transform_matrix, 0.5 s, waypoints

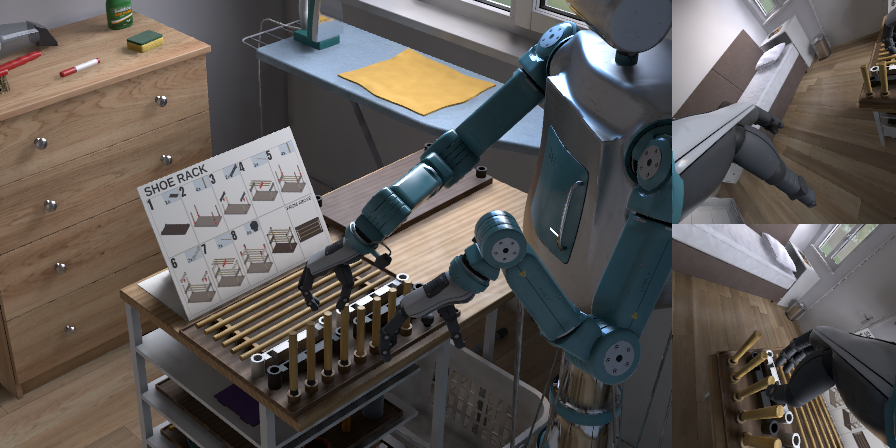R 540 -12 191, 0 0 -100, 96 -27 0, 31, tips 15 24 124, 24 70 125, 6 70 126. L 443 311 324, 0 0 -100, -100 0 0, 96, tips 15 12 123, 21 -106 124, 4 -106 125. Base. Camera 811 1601 1362, -15 -84 -52, -98 17 0
right matrix: 0.272 0.962 -0.001 0.540 0.962 -0.272 0.002 -0.012 0.001 -0.002 -1.000 0.191; gripper: 0.031; thumb: 0.015 0.024 0.124; index: 0.024 0.070 0.125; middle: 0.006 0.070 0.126
left matrix: 0.000 -1.000 0.000 0.443 -1.000 0.000 0.000 0.311 0.000 0.000 -1.000 0.324; gripper: 0.096; thumb: 0.015 0.012 0.123; index: 0.021 -0.106 0.124; middle: 0.004 -0.106 0.125
base: 0.000 0.000 0.000

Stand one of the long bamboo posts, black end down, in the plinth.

right matrix: 0.280 0.960 0.006 0.540 0.960 -0.280 0.000 -0.012 0.002 0.006 -1.000 0.161; gripper: 0.021; thumb: 0.015 0.029 0.124; index: 0.024 0.066 0.125; middle: 0.006 0.064 0.125
left matrix: 0.000 -1.000 0.000 0.444 -1.000 0.000 0.000 0.311 0.000 0.000 -1.000 0.324
